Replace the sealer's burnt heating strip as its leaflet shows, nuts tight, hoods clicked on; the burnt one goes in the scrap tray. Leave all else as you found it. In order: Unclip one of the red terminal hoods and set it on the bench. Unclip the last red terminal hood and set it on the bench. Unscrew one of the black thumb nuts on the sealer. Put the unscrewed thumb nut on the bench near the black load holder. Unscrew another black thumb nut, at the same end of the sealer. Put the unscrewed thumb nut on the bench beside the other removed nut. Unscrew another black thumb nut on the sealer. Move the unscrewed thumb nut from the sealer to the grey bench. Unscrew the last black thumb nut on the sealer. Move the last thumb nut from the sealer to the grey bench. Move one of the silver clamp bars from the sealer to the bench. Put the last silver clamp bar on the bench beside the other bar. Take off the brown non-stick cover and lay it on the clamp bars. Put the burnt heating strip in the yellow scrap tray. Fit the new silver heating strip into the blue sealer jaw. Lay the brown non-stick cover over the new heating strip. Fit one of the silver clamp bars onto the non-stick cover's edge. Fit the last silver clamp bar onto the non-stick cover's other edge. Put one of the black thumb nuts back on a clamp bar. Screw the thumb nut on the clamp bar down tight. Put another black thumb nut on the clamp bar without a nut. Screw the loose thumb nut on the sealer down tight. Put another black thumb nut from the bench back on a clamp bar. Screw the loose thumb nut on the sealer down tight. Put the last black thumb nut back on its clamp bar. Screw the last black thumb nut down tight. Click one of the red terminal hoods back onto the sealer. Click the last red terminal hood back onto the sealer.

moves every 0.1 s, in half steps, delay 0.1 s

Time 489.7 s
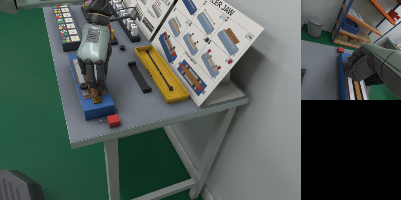C543 R469619401501600499479500402014t519540648i531573649m508573649r487552568e396546389

hold
R500500500501500502500i500501500
Rt501500500i500501500m500501500
Rt501498500i500503500m500503500
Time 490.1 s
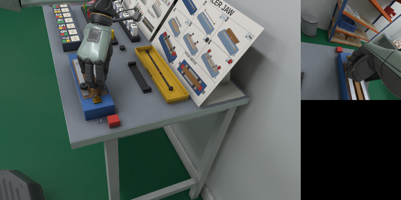C543 R469619401500600500475500403018t518538648i531574650m508575650r487552568e399544390

hold
R500500500500492500500
R500500500500464500500i500502500m500501500r500499503
R498502501500434500500t500499500r500498506
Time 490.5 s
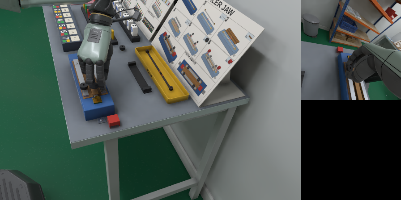C543 R469619401500600500481500402022t519536648i531577650m508578650r487552568e398545390

R496502501500422500500
R494500499500420500500t500498500m500501500r500499506
R497500499499418498500r500499505
R498500501501418497500r500499505
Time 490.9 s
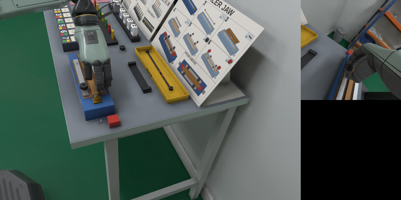C543 R468619401499600500539500408025t519535648i531578650m508578650r487550575e383555383

R497500499502422499500t500499501
R498500497502424499500r500499502
R499502498501428497500
R497502499501432497500
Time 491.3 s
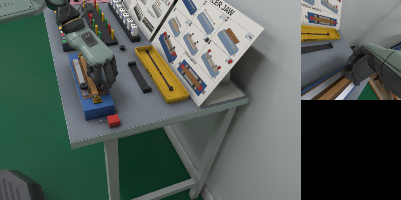C543 R468619401499600500585501447026t519533649i531578650m508579650r487549579e367561372

R499500498502436499500
R499500498502440499500
R500500500502444499500
R502500499502448499500
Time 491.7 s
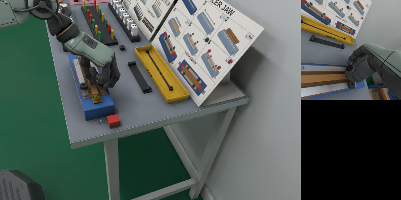C543 R468619400500600499600500492026t519533649i531578650m508579650r487548579e359563365

R501500497502450499500
R499500498502450499500
R502500499502450499500
R502500499501450502500
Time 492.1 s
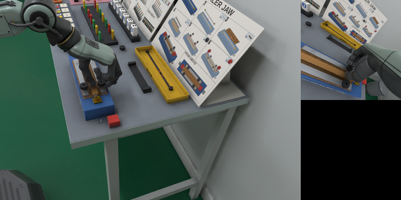C543 R468619400501600500595500531026t519533649i531578650m508579650r487548579e357563363

R501500497501450502500
R501500497500448500500
R502500499500444500500
R502500499501440502500
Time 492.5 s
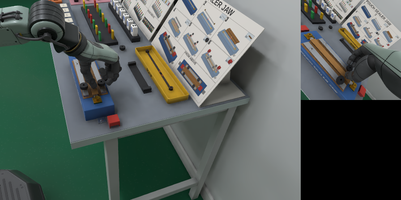C543 R468619400501600500575500566026t519533649i531578650m508579650r487548579e362563363

R502500499501434502500
R502500499501430502500
R502500499498426501500
R502500499498422501500
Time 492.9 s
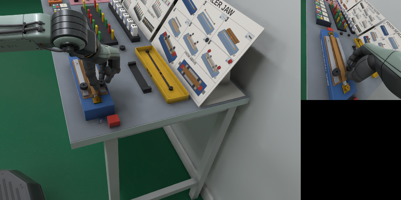C543 R468619400501600500532500595026t519533649i531578650m508579650r487548579e375560362

R502500499499420503500
R502500499499418503500
R500498500499416503500
R501498502499416503500t500503500i499499500m500498500
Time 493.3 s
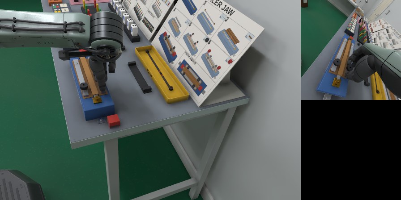C543 R469619400501600501470500596026t519533649i531578650m508579650r487548579e395552364

R501498502498420501500t500506500i499496500m500495500
R500498500497428502500i500496500
R498498501497456502500i500496500m500499500
R499498498498484501500t501507497i500498499m500497498r500500499
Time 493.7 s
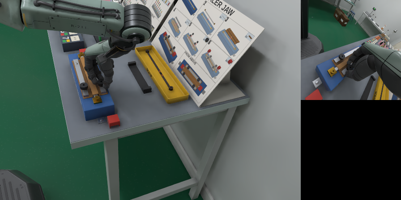C543 R469619400500600501424500565019t519538649i531576650m508575650r487548579e413539370

R499498498t502517495i499494498m500493497r500500497
Rt502514495i499495498m500494497r500500496
R499498498498506501500t502517495i499493498m500492497
R497498499498534501500t502522492i498490497m500489496r500500497
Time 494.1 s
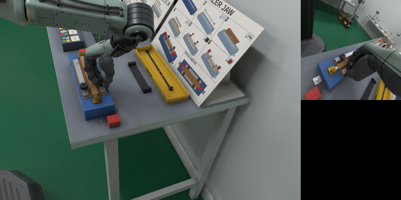C543 R469619400500600501422500563016t519540648i531575650m508575649r487548576e415537371

R496498498500564500500t503524491i498488496m500488495r500500497
R496498498500578500500t502521493i498491497m500490496r500500497
R497498499500584500500t503522492i498491497m499489495r500501497
R497498499502584499500t504521492r500501497
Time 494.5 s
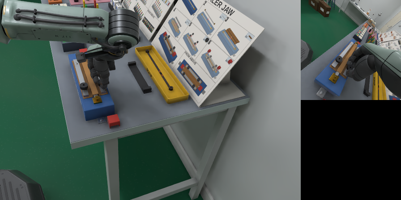C543 R469619400499600500460500592015t518541648i530574649m508575649r487548573e404546366

R497498499501584497500t504519493i499492497r500501497
R500498500499584498500m500490496r500501497
R498498501499580498500
R498498501501576497500t504520493i498491497r500501498
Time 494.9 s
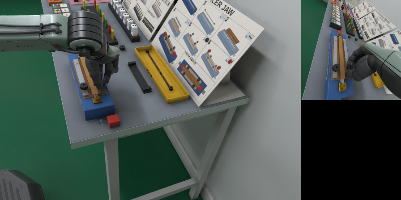C543 R468619400499600499523501597014t519541648i531574649m508575649r487550569e384557363

R498498501501572497500m500489495r500502499
R501496502501568497500
R501496502501564497500
R501496502501558497500t504521492
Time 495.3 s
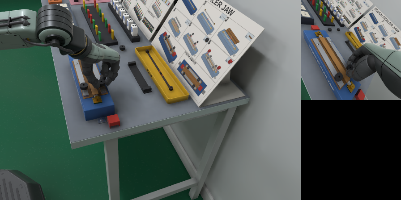C543 R468619400499600500570500571014t519541648i531574649m508575649r487552567e367562362

R501496502499554498500i498490497
R501496502500552500500t504522492
R501496502500550500500
R501496502499550498500
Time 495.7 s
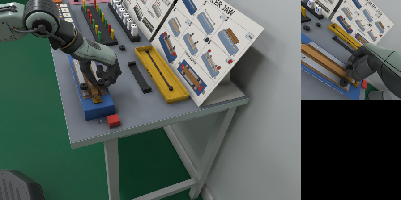C543 R468619400499600500593501536014t519541648i531574649m508575649r487552567e359563363

R501496502499550498500
R503496501499550498500
R503496501500552500500t503521493i498491497
R503496501500554500500
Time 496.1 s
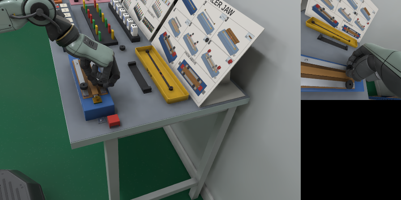C543 R468619400500600500600500498014t520541648i531574649m508574649r487552567e357563364

R503498501500556500500
R503498501498562501500t503521492i499492497m499491496
R503496501498566501500
R503498501498570501500
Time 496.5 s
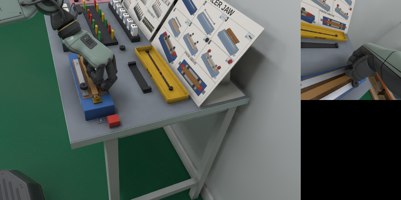C543 R468619401500600501589500454014t519540648i531574649m507574649r487552567e362563368

R503496501498576501500
R503496498498578501500t505523492i498492497m500490496
R503496498499580503500t505525492i498489497m500488496
R503496498499582503500
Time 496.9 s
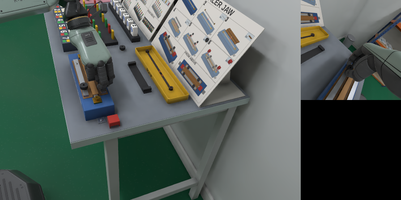C543 R468620401501600500549500413014t518540648i531573649m507574649r487552567e374559378

R503496498499580503500
R503498498499576503500t505522492i498492497m500491496
R502498496499570503500t504515495i499495498m500493497
R501496497499548503500t502506498i500498499m500497499
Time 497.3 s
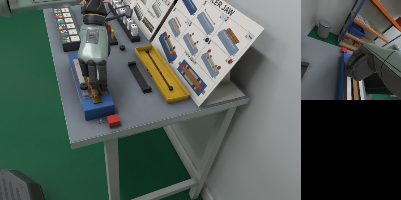C543 R469619401501600500491500400014t517541648i530573649m507574649r487552567e392549388

R501496497499522503500t501500500i501500500m500499500
R501496497502508503500t501500500i500501500m500501500
R499498498t501500500
Rt501500500i499502500m500501499
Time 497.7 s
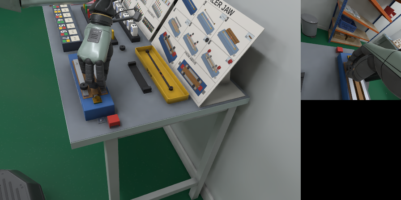C543 R469619401501600500475500403017t517538649i531574649m507576650r487552567e399544390

Rt500498499i500503500m500502499
Rt500497499i500504500m500503499
Ri500502500m500503500
Rt501497500m500501500r500499503
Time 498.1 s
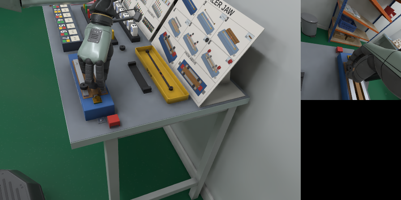C543 R469619401500600500475500403023t517536648i531577649m507578649r487552567e399544390

Rt501498501m501500501r500497507
Rt502499501i500501501r500497508
Rr500498508
hold
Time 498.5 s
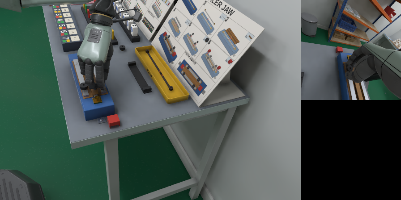C543 R469619401500600500475500403026t519534649i531578650m508579650r487549575e399544390

R499500498r500500503
R497500499500484500500r500500502
R498502501500452500500
R498502501499430498500
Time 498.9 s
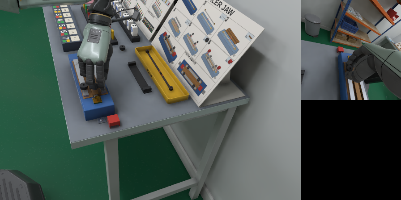C543 R469619401500600500485500401026t519534649i531579650m508579650r487548579e397545389

R496500501499422498500
R497500499499420498500
R499500498500418500500
R497500499502418499500
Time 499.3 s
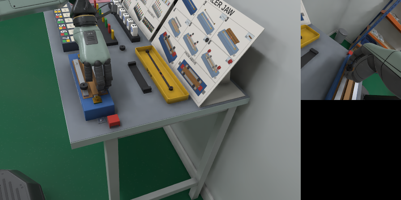C543 R468619401499600500544500410026t519534649i531579650m508579650r487548580e381556382

R497500499501422497500
R499500498501426497500
R499500498502428499500
R499500498502432499500
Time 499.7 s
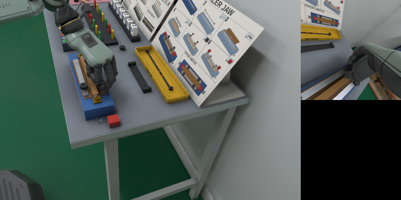C543 R468619401499600500587501450026t519534649i531579650m508579650r487548580e366562371

R499500498501438497500
R500500500501442497500
R500500500502446499500
R501500497502448499500
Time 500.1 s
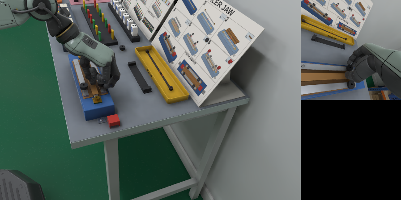C543 R468619400500600499600500495026t519534649i531579650m508579650r487548580e358563365

R501500497502450499500
R502500499503452501500
R502500499501452502500
R501500497500450500500
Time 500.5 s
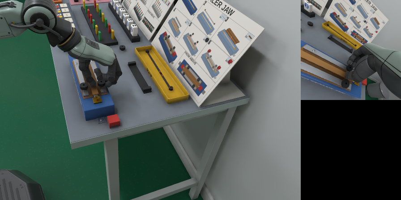C543 R468619400500600500594500534026t519534649i531579650m508579650r487548580e358563363

R499500498502448499500
R500500500501446502500
R502500499501442502500
R503500498500438500500
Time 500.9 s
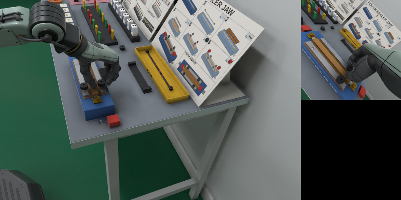C543 R468619400500600500573500569026t519534649i531579650m508579650r487548580e363563363

R502500499500434500500
R502500499501430502500
R502500499499424503500
R502500499498420501500
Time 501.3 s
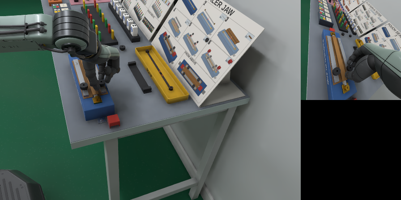C543 R468619400501600500528500596026t519534649i531579650m508579650r487548580e376560362

R502500499499418503500
R502498499499418503500
R503498501498418501500
R500500500497418502500t500503500i500496500m500497500
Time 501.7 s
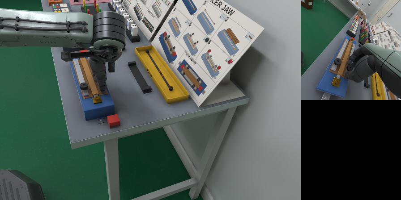C543 R469619400501600501466500594026t519534649i531579650m508579650r487548580e396551364

R500498500497420502500t500505500i500494500m500495500
R497498499499434503500m500495500
R500498500499466503500t500501500i500498500m500499500
R500498500498490501500t501512496i499494497m500495497r500500498
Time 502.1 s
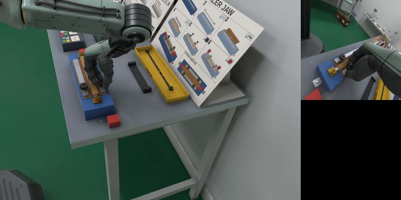C543 R469619400500600501423499564018t520537649i531575651m508575650r487548580e413539370

Rt502525490i498487495m500489494r500500496
Rt503532487i497483494m499485493
R500498500t503533486i497483494m499485493r500500496
Rt502527489i498486495m499487494r500500497
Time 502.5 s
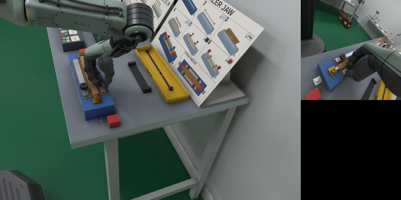C543 R469619400500600500422500562014t520540648i531573650m508574649r487548576e415537371

Rt502522492i498489496m500490496r500500497
Rt501521492r500501497
Rr500501497
hold
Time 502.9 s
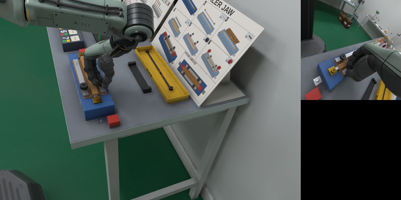C543 R469619400500600500422500562015t520540648i530573650m508574649r487549572e415537371

Rt501520493i499490496m500491496r500501497
R500498500500506500500
R500498500500534500500
R497500499500564500500t501522493i498489497m499490496r500501498
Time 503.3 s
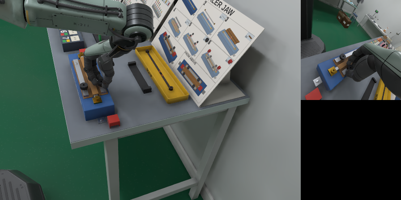C543 R469619400500600500425500567015t520540648i531573649m508575649r487550569e415537371

R497500499500580500500t501524491i497488496m499488495
R497500499500584500500t502527489i497487495m499486494
R498500501499584498500t503530487i497485494m500485493
R500500500501584497500t504531487m500484493
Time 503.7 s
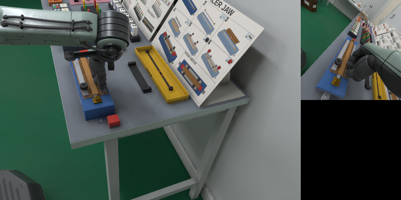C543 R468619400499600500477500597014t519540648i530573649m507575649r487551567e398550364

R500500500502582499500
R500500500500580500500
R500500500499576498500
R500498500501570497500t503529488i498486495m499485493
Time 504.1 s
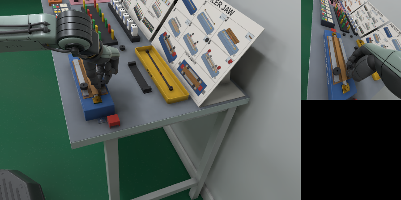C543 R468619400499600500539500592014t519541648i531572649m509575649r487551567e378559362

R500500500501566497500
R500500500500564500500t503528489i498487496
R500498500500558500500t503527489m499486494
R500498500499554498500t504526490i497488496
